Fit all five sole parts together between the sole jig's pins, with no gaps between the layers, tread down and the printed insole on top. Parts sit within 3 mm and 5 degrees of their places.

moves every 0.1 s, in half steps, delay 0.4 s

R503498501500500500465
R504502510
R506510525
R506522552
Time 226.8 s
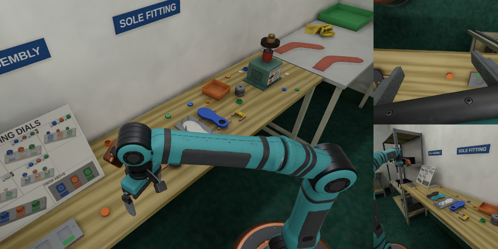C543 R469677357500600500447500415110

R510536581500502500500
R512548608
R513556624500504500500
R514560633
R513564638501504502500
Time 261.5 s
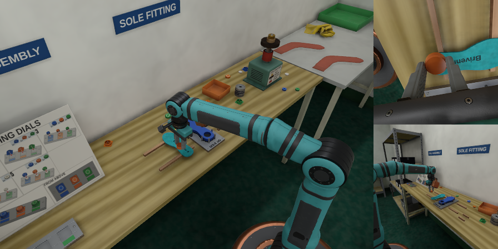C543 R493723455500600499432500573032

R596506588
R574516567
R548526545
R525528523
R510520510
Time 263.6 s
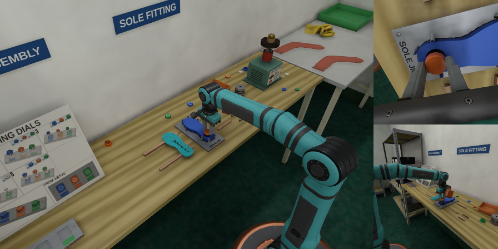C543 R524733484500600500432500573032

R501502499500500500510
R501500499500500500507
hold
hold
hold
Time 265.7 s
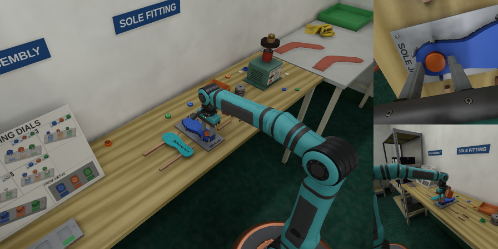C543 R524733484500600500432500573039

hold
hold
hold
R500500497
R500506497
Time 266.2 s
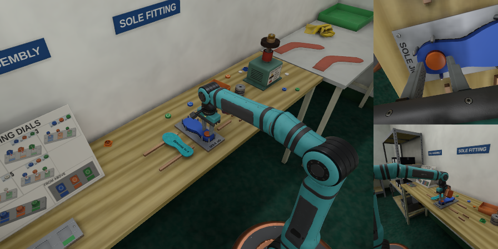C543 R524732484500600500432500573024

R500514497
R501520499
R501524499
R501526499
R500528497
R500528497
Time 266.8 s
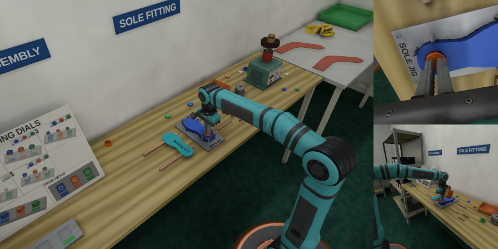C543 R524733484500600500432500573006

R500530497
hold
hold
hold
hold
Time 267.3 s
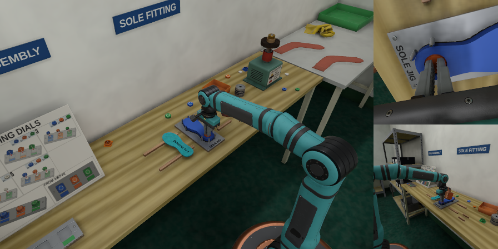C543 R524736484500600500432500573006

R501514499
R500496497
R498462496500496500500
R494430495500490500500
R487410491501480501500
R480416486500468500540
R465444482500452500540
R456470478500438500540
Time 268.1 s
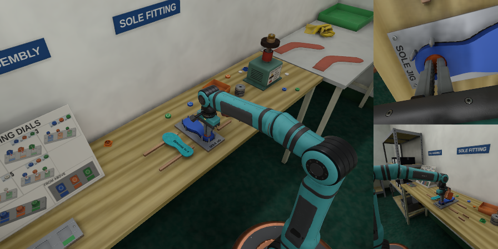C543 R524736484500600500432500573006

R445488473500426500537
R438496470500418500500
R434500470500412500500
R432502467500410500500
R433502469501408502500
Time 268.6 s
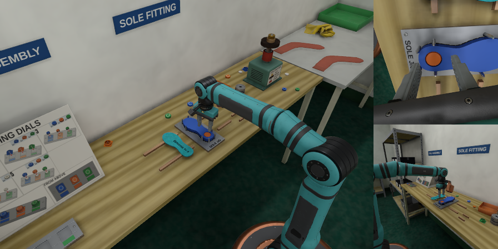C543 R519723482500600500417500556057

R432500468500410502500
R433500468500410502500
R434500470500414502500
R441500471500422500500
R449502475500432500500
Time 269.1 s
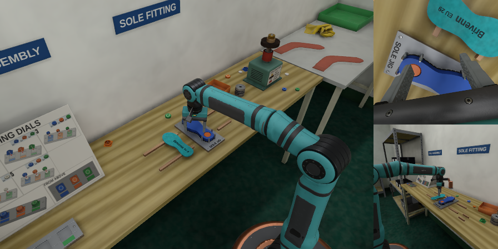C543 R507723476501600500400501503076

R459506479500444500500
R470514485499458502500
R481526489499472502500
R489532494
R495528496
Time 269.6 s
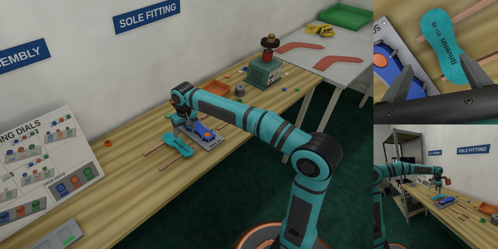C543 R495724471500600500413501450076

R498516499500498500500
R501506498
hold
hold
hold
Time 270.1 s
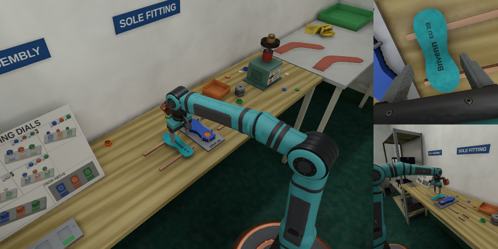C543 R490728469500600500425500434076

R501514499
R501530499
R501552499
R501562499
R501558499
R503544497
